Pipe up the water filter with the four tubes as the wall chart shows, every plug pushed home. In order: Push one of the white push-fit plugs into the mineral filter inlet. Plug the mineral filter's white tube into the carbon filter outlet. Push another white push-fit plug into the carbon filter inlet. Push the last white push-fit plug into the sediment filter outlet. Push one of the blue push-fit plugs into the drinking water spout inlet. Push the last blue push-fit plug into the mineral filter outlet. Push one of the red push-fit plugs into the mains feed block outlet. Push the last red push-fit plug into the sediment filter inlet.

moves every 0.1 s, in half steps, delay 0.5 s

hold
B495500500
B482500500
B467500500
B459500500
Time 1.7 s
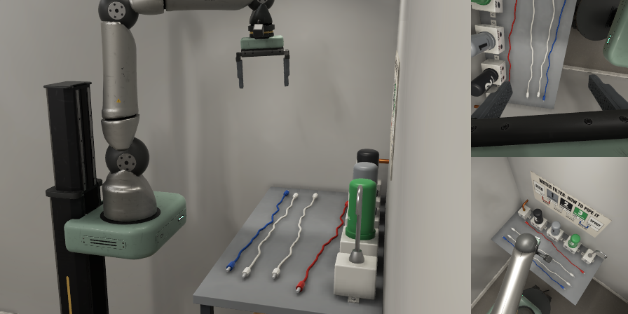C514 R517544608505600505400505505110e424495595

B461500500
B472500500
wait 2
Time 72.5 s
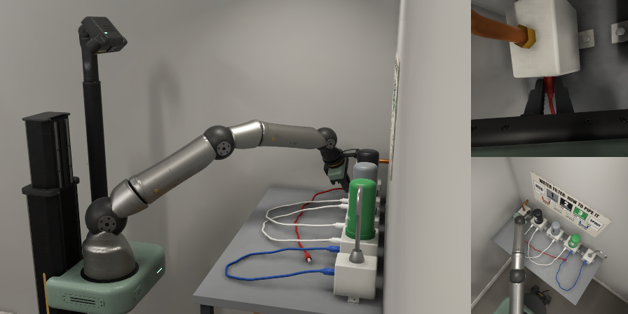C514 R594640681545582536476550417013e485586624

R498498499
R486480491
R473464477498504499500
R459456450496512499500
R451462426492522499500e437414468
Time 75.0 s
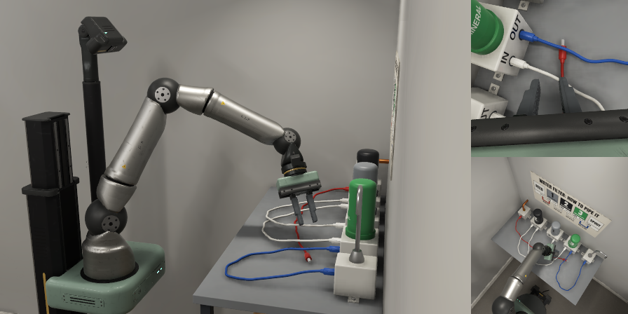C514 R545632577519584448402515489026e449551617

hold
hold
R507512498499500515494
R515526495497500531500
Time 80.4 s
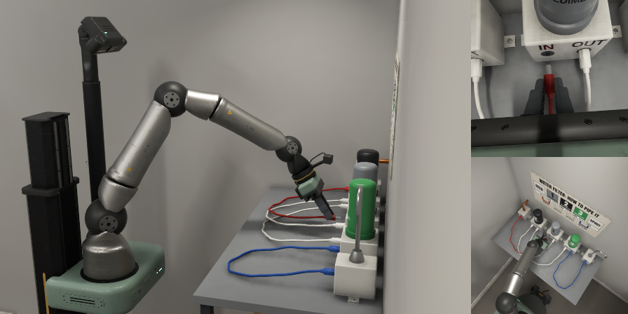C514 R568640612553584485474500404013e454554615

R521500495
R526500493
R529500492
R531500492
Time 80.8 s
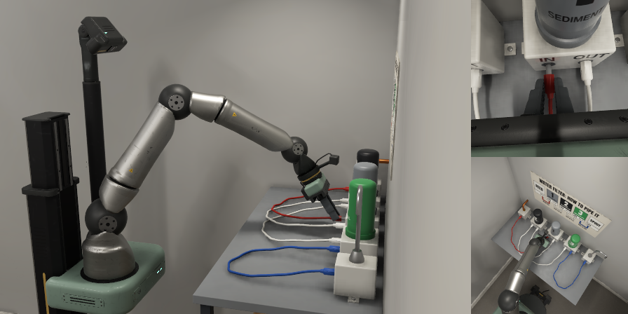C514 R572640611553584485474500404013e457556615

R526500493
R528500494
R526500495
R516500498
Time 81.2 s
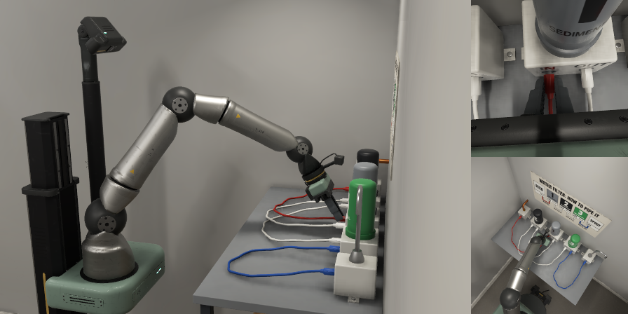C514 R575640610551585486474500404014e461558614

R507500498
R502500501
R500500500
R500500500
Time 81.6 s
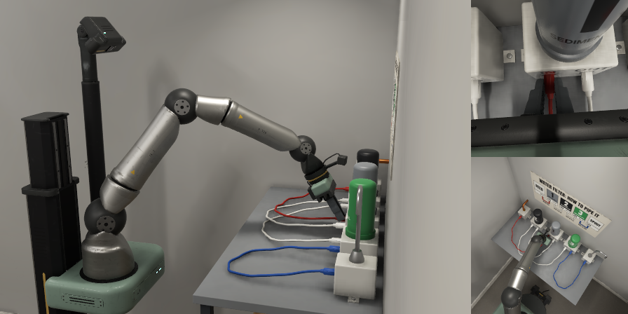C514 R575640610550586486474499404013e461558614

hold
hold
R500500500500500500527
hold
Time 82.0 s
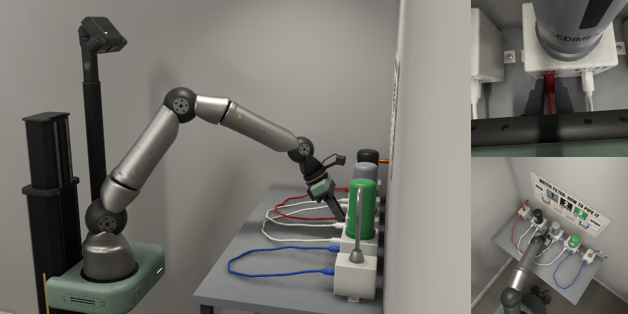C514 R575640610552584486474500403013e460557614

R502500501
R500498500
R493482502
R483464504
R467448507
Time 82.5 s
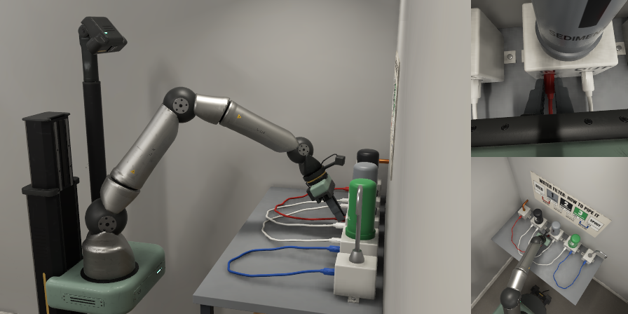C514 R575640610552584486474500403037e460557614

R451440509
R433440513
R419448516
R413454516
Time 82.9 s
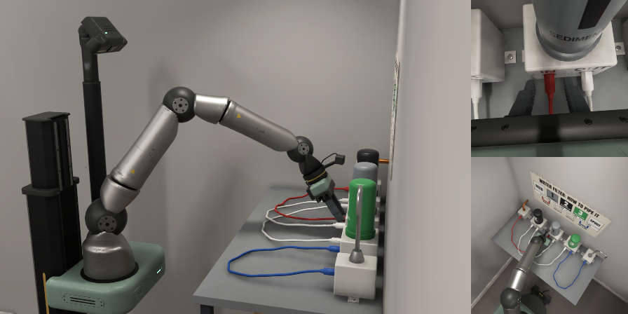C514 R574638610553584486474500403040e457556614

R413456516
R420462514
R431468512
R449476510
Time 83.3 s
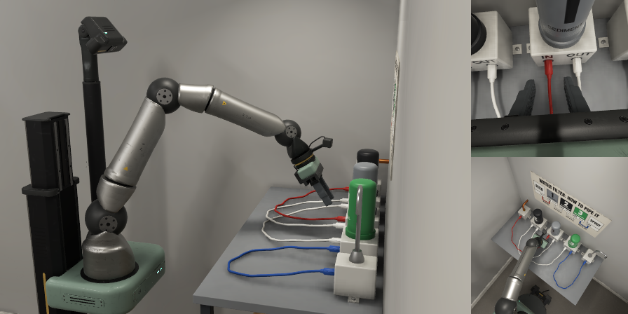C514 R561625613553584486474500403040e442547612

R465482508
R481492504
hold
hold
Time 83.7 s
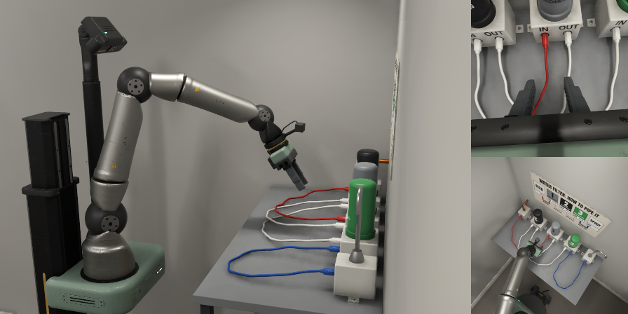C514 R545617616553584486474500403040e428543609

hold
hold
hold
hold
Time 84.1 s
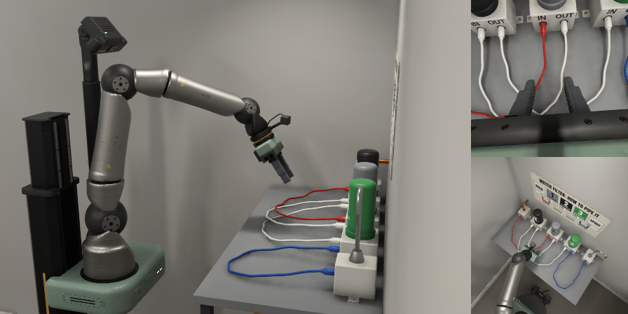C514 R536613618553584486474500403040e420541606

hold
hold
hold
hold
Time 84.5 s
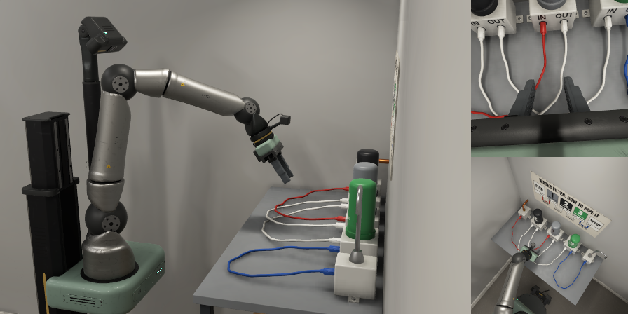C514 R536613618553584486474500403040e420541606

hold
hold
hold
hold
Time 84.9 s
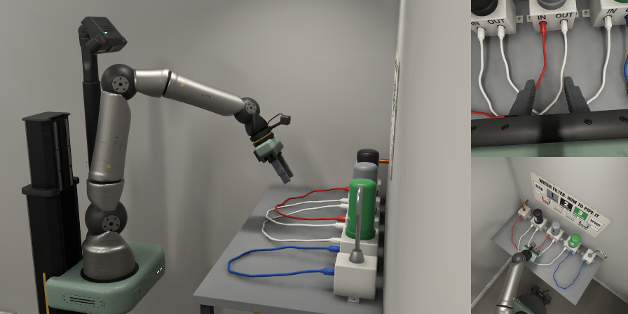C514 R536613618553584486474500403040e420541606

done
